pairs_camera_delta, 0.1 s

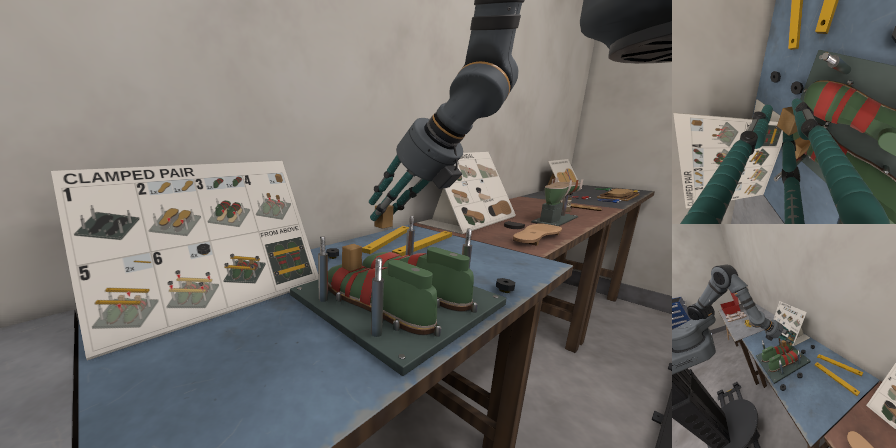R 95 -33 667, -41 58 70, 91 26 31, 36. Base. Camera 311, 0 -97 -26

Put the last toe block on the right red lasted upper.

position x=+16 y=+28 z=+19 rotation rx=+0.4 ry=-1.0 rz=-0.2 grip=-10 | base forward=+0 left=+0 turn_left=+0.0
